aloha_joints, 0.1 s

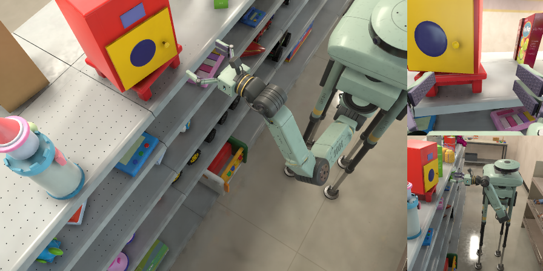R joints 2 100 30 82 79 60 3, 575 -449 369, -12 -99 0, -99 12 0, 120. Torso joints 616. Camera 1086 -26 1102, -36 -33 -88, -56 82 -8
[0.031, 1.737, 0.525, 1.426, 1.381, 1.053, 0.054, 1.00, 0.616]

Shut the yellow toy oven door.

done
